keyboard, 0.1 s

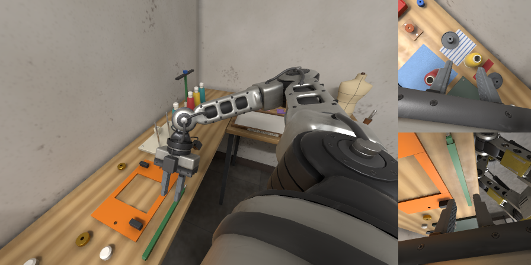R -78 383 241, -19 87 -46, 92 0 -39, 30. L -476 239 -167, -47 88 -6, -12 0 99, 42. Base. Head -52 36. Camera 1242, 0 59 81, 100 0 0

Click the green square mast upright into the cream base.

R> f2 w1
